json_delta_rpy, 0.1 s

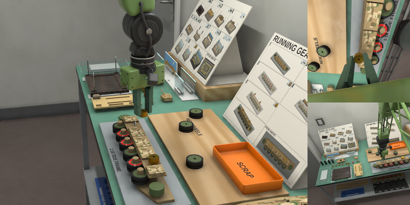R 825 44 86, 0 0 -100, -95 -32 0, 24. Base. Camera 559 -1020 580, 25 89 -39, 96 -27 0

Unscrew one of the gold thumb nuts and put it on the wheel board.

{"arm": {"position": {"x": 8.7, "y": -3.2, "z": 1.0}, "rotation": {"roll": 0.0, "pitch": 0.0, "yaw": -4.0}, "grip": 0.00}}
